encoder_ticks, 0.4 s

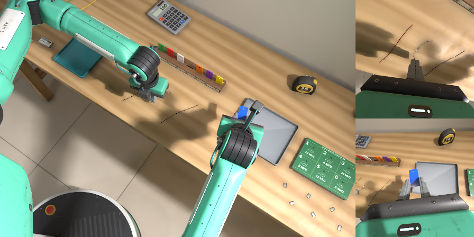R joints 58 -9 -49 67 -136 67 -7, 705 229 137, 35 61 -71, 87 -49 0, 24. L joints 50 74 -62 119 -106 83 101, 466 394 41, 4 0 -100, 84 -54 4, 0. Torso joints 602. Camera 457 -87 975, 7 39 -92, 98 -20 0
2707,1946,1495,2814,503,2814,1964,24,2613,2893,1339,3406,839,2995,3196,0,602

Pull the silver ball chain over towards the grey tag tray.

2707,1947,1495,2814,503,2813,1964,0,2657,2896,1369,3375,863,3003,2977,1,602
